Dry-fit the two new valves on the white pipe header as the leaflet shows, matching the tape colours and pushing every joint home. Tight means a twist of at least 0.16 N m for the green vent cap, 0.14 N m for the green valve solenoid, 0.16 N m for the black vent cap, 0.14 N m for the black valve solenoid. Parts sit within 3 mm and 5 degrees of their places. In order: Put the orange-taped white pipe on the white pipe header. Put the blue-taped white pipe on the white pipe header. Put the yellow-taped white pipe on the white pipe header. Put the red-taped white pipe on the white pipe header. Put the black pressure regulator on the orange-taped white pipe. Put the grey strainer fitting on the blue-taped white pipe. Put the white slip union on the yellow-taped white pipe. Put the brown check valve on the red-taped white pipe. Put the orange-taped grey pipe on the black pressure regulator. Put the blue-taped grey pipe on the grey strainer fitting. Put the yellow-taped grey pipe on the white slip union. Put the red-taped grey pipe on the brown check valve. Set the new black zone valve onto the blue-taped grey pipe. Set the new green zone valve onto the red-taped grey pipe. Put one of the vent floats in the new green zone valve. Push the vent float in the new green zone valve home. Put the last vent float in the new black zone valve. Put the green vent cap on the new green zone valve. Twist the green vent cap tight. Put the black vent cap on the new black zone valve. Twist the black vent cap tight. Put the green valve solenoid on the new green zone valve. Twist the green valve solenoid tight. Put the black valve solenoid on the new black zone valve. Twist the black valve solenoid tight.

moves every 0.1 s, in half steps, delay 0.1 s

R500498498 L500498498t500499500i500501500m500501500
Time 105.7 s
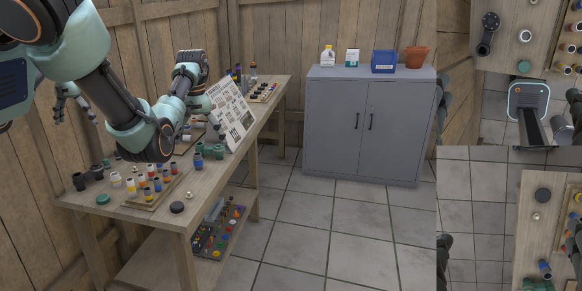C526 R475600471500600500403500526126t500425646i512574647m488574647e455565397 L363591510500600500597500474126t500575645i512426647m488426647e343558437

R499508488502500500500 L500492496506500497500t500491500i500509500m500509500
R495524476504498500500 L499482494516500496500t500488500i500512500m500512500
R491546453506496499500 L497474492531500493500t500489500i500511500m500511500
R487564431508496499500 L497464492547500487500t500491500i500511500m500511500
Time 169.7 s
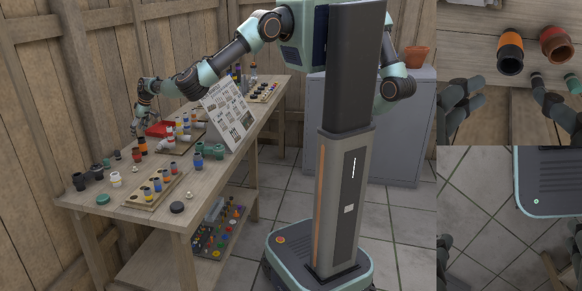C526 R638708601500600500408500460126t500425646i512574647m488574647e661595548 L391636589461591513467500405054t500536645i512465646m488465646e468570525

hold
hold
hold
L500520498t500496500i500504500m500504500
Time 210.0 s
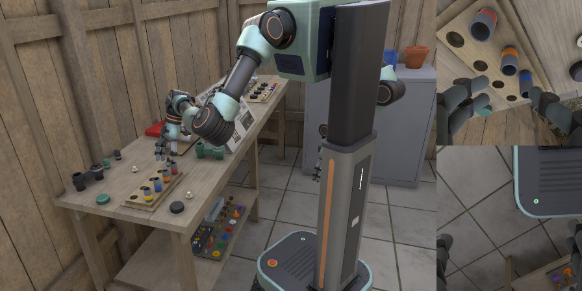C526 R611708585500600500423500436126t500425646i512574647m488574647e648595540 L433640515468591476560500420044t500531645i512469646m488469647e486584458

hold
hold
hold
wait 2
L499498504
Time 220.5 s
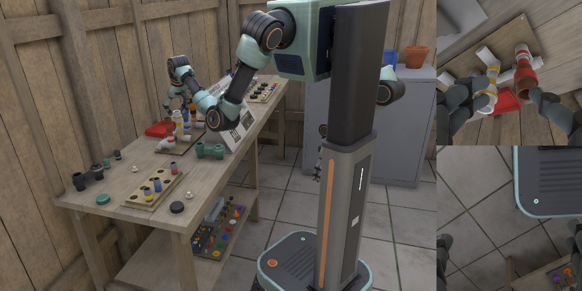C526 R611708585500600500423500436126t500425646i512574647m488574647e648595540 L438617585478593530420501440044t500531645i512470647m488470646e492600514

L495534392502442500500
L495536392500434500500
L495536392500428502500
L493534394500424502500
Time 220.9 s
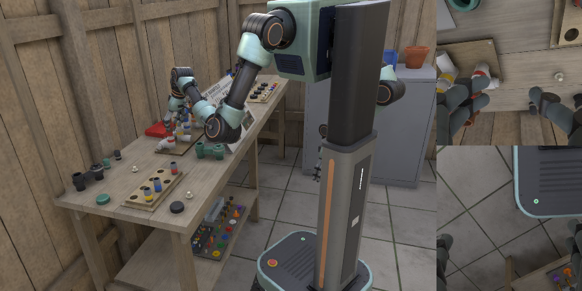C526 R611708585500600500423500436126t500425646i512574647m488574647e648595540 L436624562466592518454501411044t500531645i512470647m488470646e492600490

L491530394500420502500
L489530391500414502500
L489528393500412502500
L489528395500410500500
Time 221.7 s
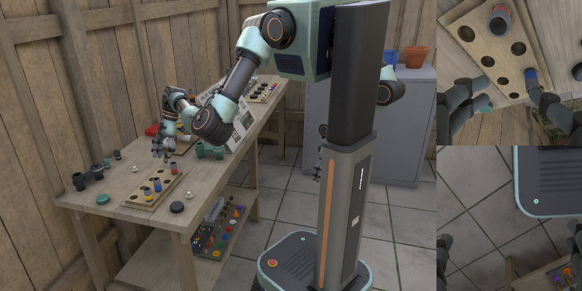C526 R611708585500600500423500436126t500425646i512574647m488574647e648595540 L430637515471591472570500429044t500531645i512470647m488470646e485586463

L489518420500434500500
L496512447500458502500
L500504474500480502500
L501498494500492500500
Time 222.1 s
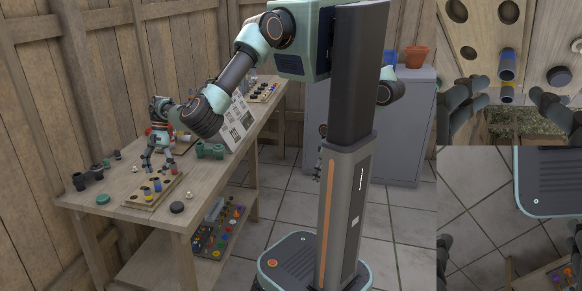C526 R611708585500600500423500436126t500425646i512574647m488574647e648595540 L428641500484591462593501463044t500531645i512470647m488470646e479576456

hold
hold
L502522502500502500500t500497501i500504500m500504500
L504546503t500496501i500505500m500505500
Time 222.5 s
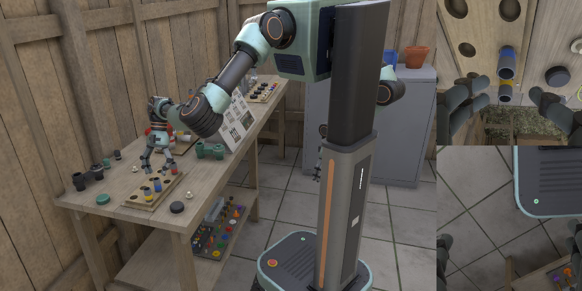C526 R611708585500600500423500436126t500425646i512574647m488574647e648595540 L428641500485591462593500464044t500531645i512470647m488470646e479576456

L506550503t500496500i500505500
L504538503t500495500i500505500m500505500
L502524502t500494500i500505500m500505500
L502514500i500505500
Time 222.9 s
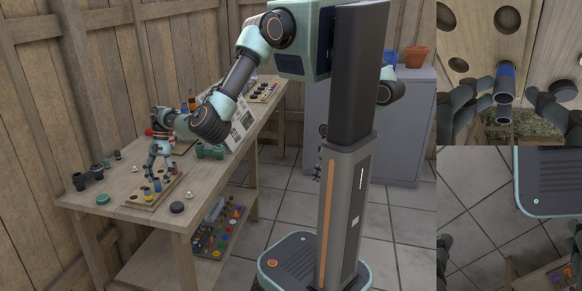C526 R611708585500600500423500436126t500425646i512574647m488574647e648595540 L428651500485591462593500464034t500526645i512476647m488475646e484584460

Lt500495500i500505500m500505500
Lt500495500i500505500m500505500
Lt500495500i500501500
Lt500495500i500499500m500505500
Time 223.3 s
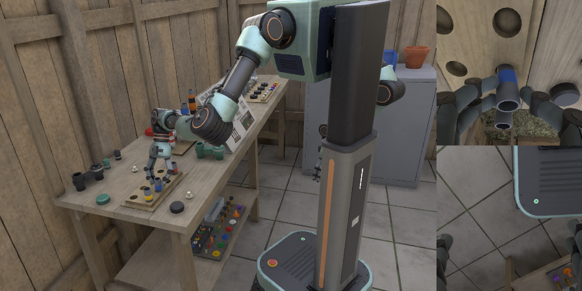C526 R611708585500600500423500436126t500425646i512574647m488574647e648595540 L428653500485591462593500464022t500520646i512481647m488481647e485585461

Lt500494498i500505499m500504499
Lt500481491i500517494m500515494
Lt500475487i500522492m500521491
Li500520492
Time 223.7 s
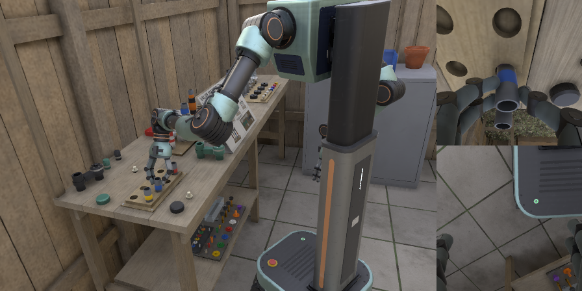C526 R611708585500600500423500436126t500425646i512574647m488574647e648595540 L428653500485591462593500464018t500517645i512482646m488482646e485585461

Lt500476487i500521491m500522491
Lt500475488
Lt500475487i500522491m500523490
Lt500474487
Lt500474486i500523490m500524490
hold
Lt500473485i500524490m500525489
Lt500472485
Lt500471484i500525489m500526488
hold
L502484498t500470483i500526488m500527487
L502462498
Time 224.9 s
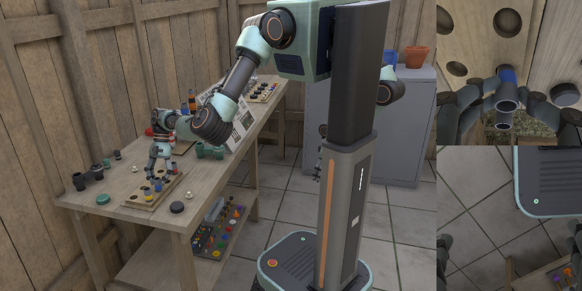C526 R611708585500600500423500436126t500425646i512574647m488574647e648595540 L428653500485591462593500464017t500516644i512483646m488482646e485585461

L503436510498508500500t500469482i500527488m500528487
L500416530498522500500i500527487
L494414558500534498500t500468481m500529486
L490428583500540498500
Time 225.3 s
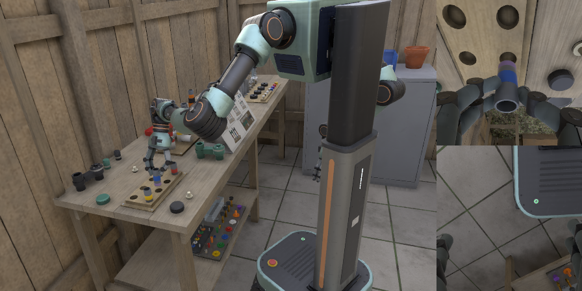C526 R611708585500600500423500436126t500425646i512574647m488574647e648595540 L428641503482591463590500457016t500516644i512483646m488482646e481579458

L487446601500544500500
L487456607500546500500
L487460605500550500500
L489462605500554502500
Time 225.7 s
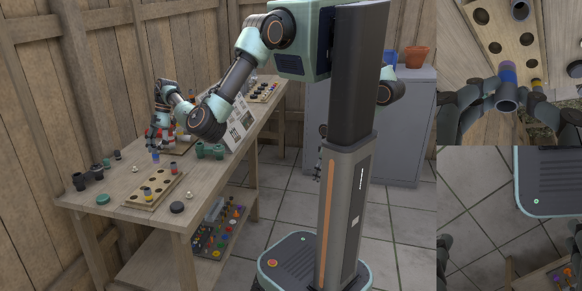C526 R611708585500600500423500436126t500425646i512574647m488574647e648595540 L425629522472591470573500431016t500516644i512483646m488482646e481589472

L491462606500556502500
L493460608500558502500
L495460606500560500500
L499460607500562500500
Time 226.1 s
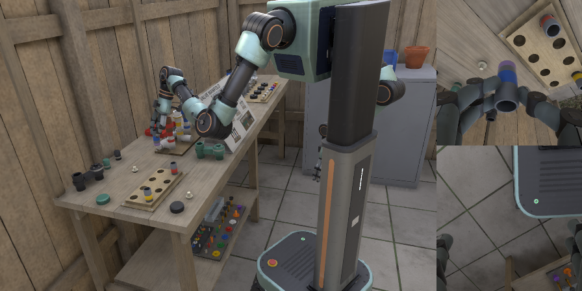C526 R611708585500600500423500436126t500425646i512574647m488574647e648595540 L423621545463591484540500408016t500516644i512483646m488482646e485597493

L503462604500562502500
L507460604500562502500
L513460607500562500500
L517460606500560500500
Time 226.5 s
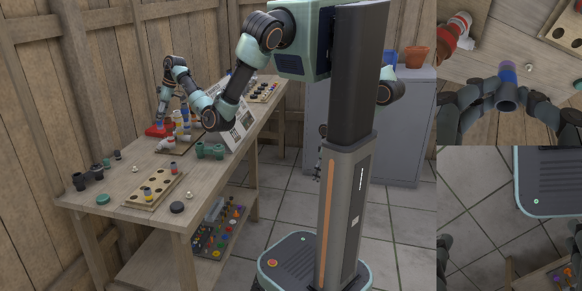C526 R611708585500600500423500436126t500425646i512574647m488574647e648595540 L424613568459591501496500400016t500516644i512483646m488482646e489598512

L519460604500560500500
L522460602500560500500
L528460601502558500500
L530460601502556502500
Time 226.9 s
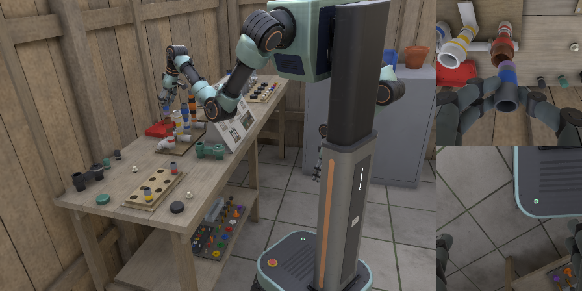C526 R611708585500600500423500436126t500425646i512574647m488574647e648595540 L428605591464592518454499411016t500516644i512483646m488482646e491595529

L532462602500552502500
L532462604500550500500
L532472602500546500500
L532490602502544500500
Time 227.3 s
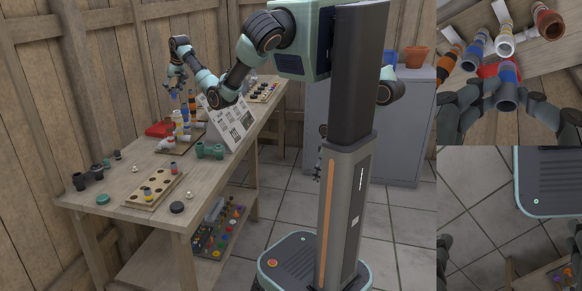C526 R611708585500600500423500436126t500425646i512574647m488574647e648595540 L435597613473591530424499435016t500516644i512483646m488482646e493587544

L528512583502536500500
L516532547502524500500
L506534517502514500500
L502518500
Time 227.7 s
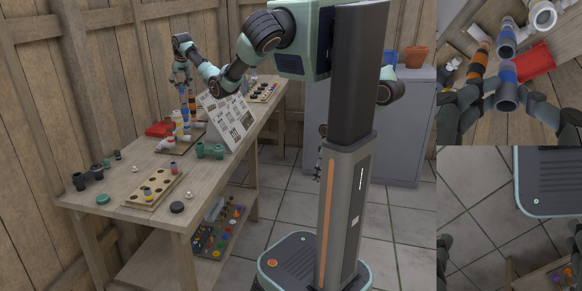C526 R611708585500600500423500436126t500425646i512574647m488574647e648595540 L441599631482591536410499457016t500516644i512483646m488482646e495581552

hold
hold
hold
Lt500469482i500528487
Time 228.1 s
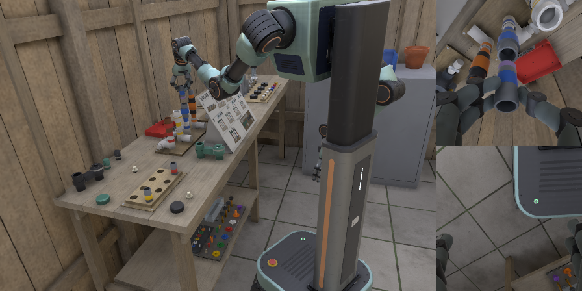C526 R611708585500600500423500436126t500425646i512574647m488574647e648595540 L441602631483591538409499459016t500516644i512483646m488482646e495582552

hold
L499500496
hold
L500498498
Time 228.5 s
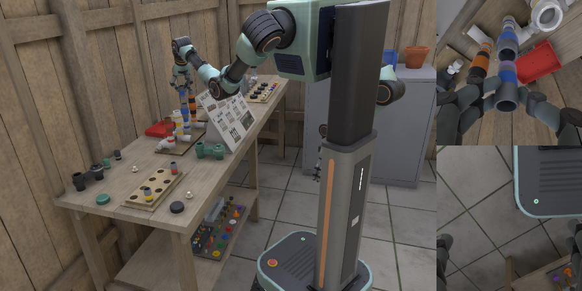C526 R611708585500600500423500436126t500425646i512574647m488574647e648595540 L441602631483591538409499459016t500516644i512483646m488482646e495582552

hold
hold
L504508501494500499500
L504520503490500497500
L504520503492500497500
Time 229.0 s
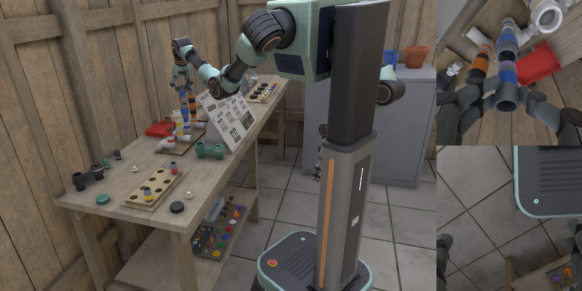C526 R611708585500600500423500436126t500425646i512574647m488574647e648595540 L441603631483592535409499459016t500516644i512483646m488482646e495581552

L502514500496500499500
L500510498
L500510498
L500516498
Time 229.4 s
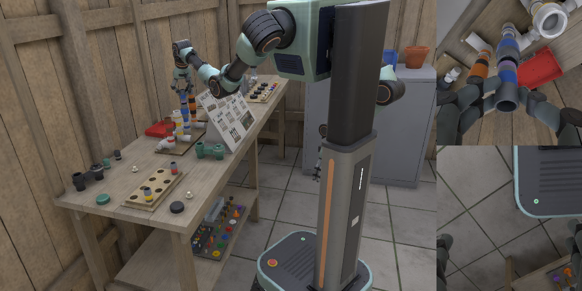C526 R611708585500600500423500436126t500425646i512574647m488574647e648595540 L441607632484593532409498459016t500516644i512483646m488482646e495580553

L502524498
L503534496
L502538498
L500542498
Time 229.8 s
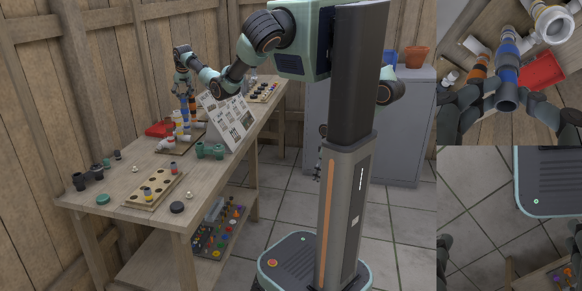C526 R611708585500600500423500436126t500425646i512574647m488574647e648595540 L441613631484593532409498459016t500516644i512483646m488482646e496582552

L503548496
L503550496t500468481m500527487
L500544498
L500524500
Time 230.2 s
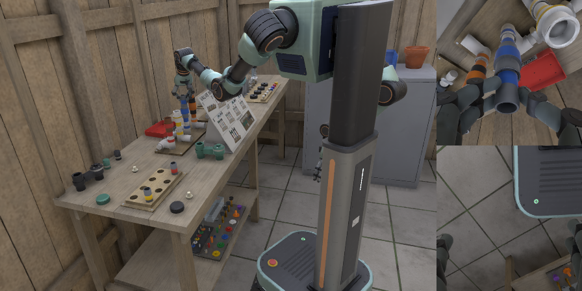C526 R612708584499600500423500436126t500425646i512574647m488574647e648595540 L441614631482592535409498459016t500516644i512483646m488483646e496583551

L500502498
L500494500
L502490498
L502490498
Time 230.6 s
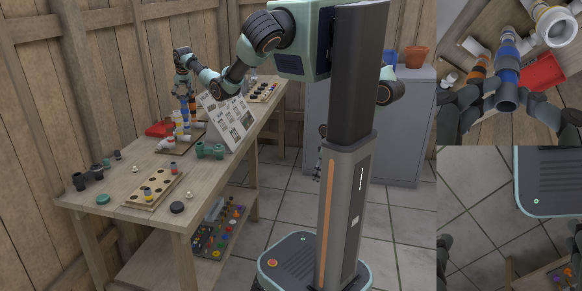C526 R611708585500600500423500436126t500425646i512574647m488574647e648595540 L441614632484593532409499459016t500516644i512483646m488483646e496583551

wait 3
L502492498t500483493i500515495m500514495
L502494498t500501500i500501500m500501500
Lt500501500i500499500m500499500
L502492498t500502500i500497500m500498500
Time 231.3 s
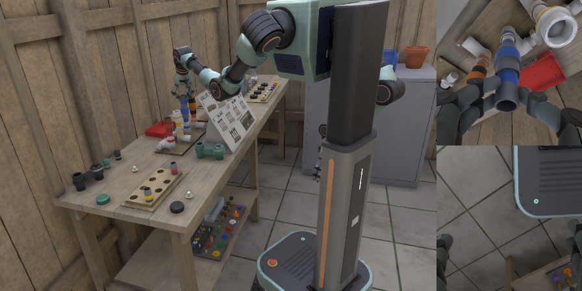C526 R611708585500600500423500436126t500425646i512574647m488574647e648595540 L441614631484593532409498459018t500517645i512482647m488482646e496582551

L500480498t500502499i500496499m500497499
L501466494498498500500t500508500i500492500m500492500
L500456470498490500500t500512500i500489500m500490500
L498456443500482500500t500510501i500492500
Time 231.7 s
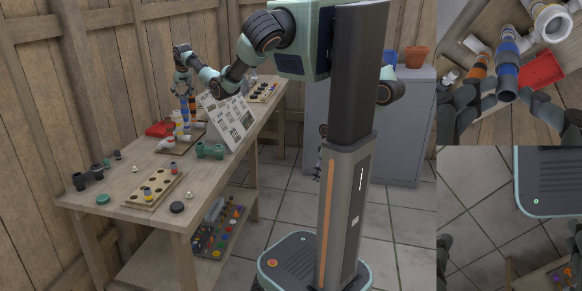C526 R611708585500600500423500436126t500425646i512574647m488574647e648595540 L441610631484593532409498459026t500521644i512478646m488478646e496581552

L494480412502472500500
L491508396504464501500
L490524387504458501500
L492526390502454502500
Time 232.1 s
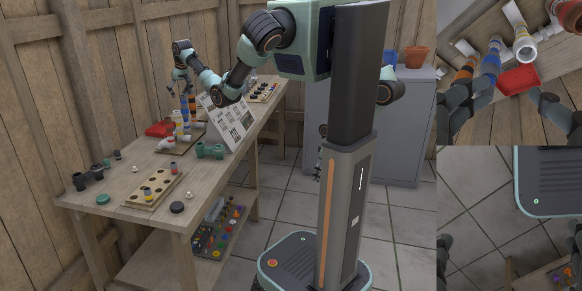C526 R611708585500600500423500436126t500425646i512574647m488574647e648595540 L439606615477593530418498442044t500531645i512470646m488470646e496589543

L492526390502450502500
L493526394502450502500
L491526392501448504500
L491524394501446504500
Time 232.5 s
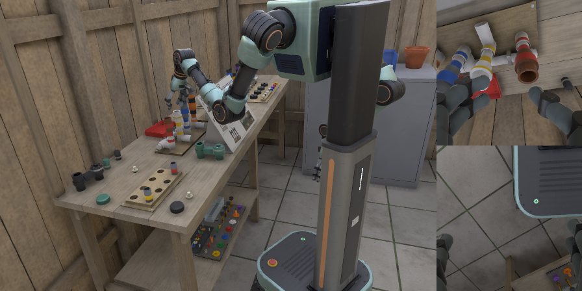C526 R611708585500600500423500436126t500425646i512574647m488574647e648595540 L436611592467592522443499418044t500531645i512470646m488470646e498599526

L491524392501444504500
L491524392501444504500
L491526392501442506500
L491526392499440506500
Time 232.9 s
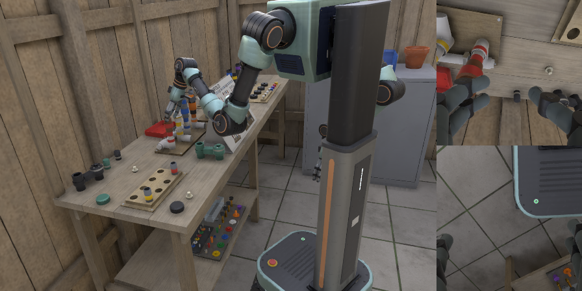C526 R611708585500600500423500436126t500425646i512574647m488574647e648595540 L433617569457590508480499402044t500531645i512470646m488470646e498603508

L491524394499440506500
L489524393499440506500
L489524393499442504500
L489524393499444504500
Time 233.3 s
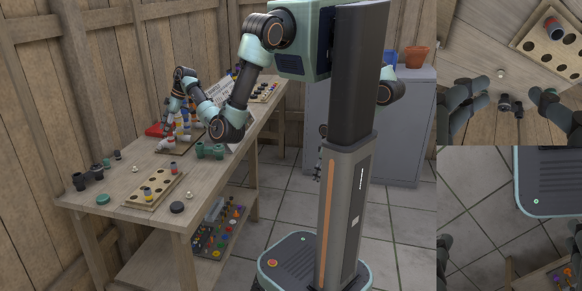C526 R611708585500600500423500436126t500425646i512574647m488574647e648595540 L430622546454588488523499403044t500531645i512470646m488470646e495602490

L489524391497444504500
L489524395497446504500
L489524395497448504500
L489524393495448503500
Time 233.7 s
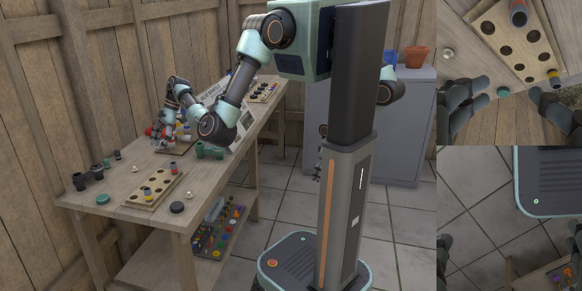C526 R611708585500600500423500436126t500425646i512574647m488574647e648595540 L427628523460587470559500419044t500531645i512470646m488470646e487593472

L489524393495452503500
L489526393497454504500
L490530398498460502500
L490534404498464502500
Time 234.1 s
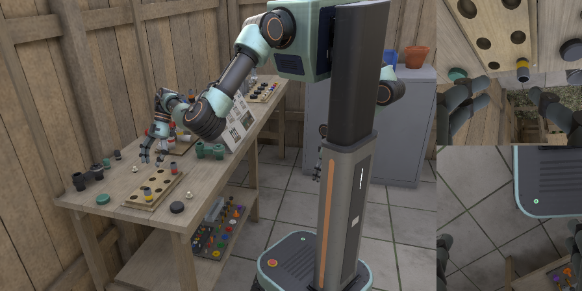C526 R611708585500600500423500436126t500425646i512574647m488574647e648595540 L424634500471585455584500445044t500531645i512470646m488470646e480578457

L494534432498474502500
L499530467500484502500
L501520490500492500500
hold
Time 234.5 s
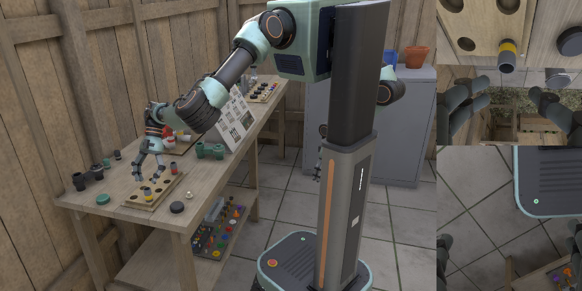C526 R611708585500600500423500436126t500425646i512574647m488574647e648595540 L422641485480584449593500463044t500531645i512470646m488470646e478571452

hold
hold
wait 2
L504498503
hold
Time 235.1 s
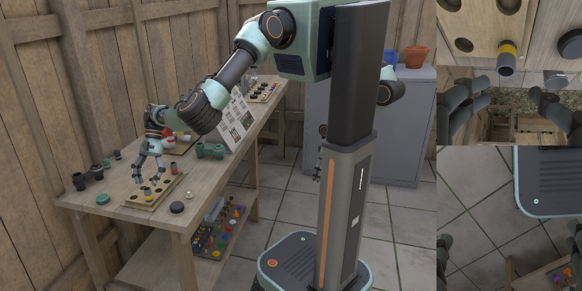C526 R611708585500600500423500436126t500425646i512574647m488574647e648595540 L422642485480584449593500464044t500531645i512470646m488470646e478572453

hold
hold
L500520502t500495500i500505500m500505500
L500544502
L502550502
